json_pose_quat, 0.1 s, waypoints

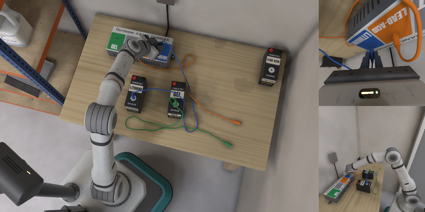R 699 202 114, 66 -16 -73, 23 97 -1, 13. Base. Camera 188 -281 1538, 19 21 -96, 61 -79 -6
{"arm": {"position": [0.699, 0.202, 0.114], "rotation": [0.364, 0.106, 0.924, -0.045], "gripper": 0.013}, "base": [0.000, 0.000, 0.000]}

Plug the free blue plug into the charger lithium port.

{"arm": {"position": [0.700, 0.202, 0.112], "gripper": 0.000}, "base": [0.000, 0.000, -0.001]}
